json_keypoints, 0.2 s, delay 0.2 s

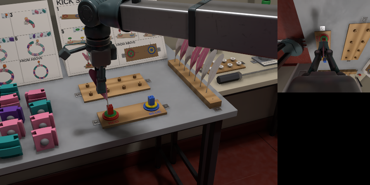R 691 465 117, 0 4 -100, 100 -1 0, 0. Base. Camera -84 603 585, 81 -26 -53, -33 -94 -3
{"arm": {"points": [690.5, 460.3, 237.3, 680.7, 465.2, 117.3, 700.7, 465.1, 117.4]}, "base": [0.0, 0.0, 0.000]}

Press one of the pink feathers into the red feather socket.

{"arm": {"points": [690.7, 460.3, 237.6, 675.2, 465.1, 117.7, 706.2, 465.1, 117.7]}, "base": [-0.2, 0.0, 0.000]}
